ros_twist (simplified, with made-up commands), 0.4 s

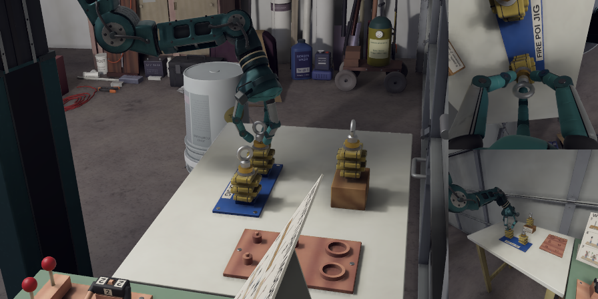R 495 145 102, 0 0 -100, -89 46 0, 29, tips 0 -23 153, 20 11 153, -20 12 153. Base. Camera 1071 -977 647, -47 78 -42, 87 49 -5

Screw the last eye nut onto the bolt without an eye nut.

twist: {linear: {x: 0.000, y: 0.000, z: 0.000}, angular: {x: 0.00, y: 0.00, z: 0.00}}
gripper: {position: 0.016}
thumb: {thumb_x: 0.000, thumb_y: 0.019, thumb_z: 0.000}
index: {index_x: -0.015, index_y: -0.008, index_z: 0.002}
middle: {middle_x: 0.015, middle_y: -0.010, middle_z: 0.000}
cmd_vel: {linear: {x: 0.000, y: 0.000}, angular: {z: 0.000}}
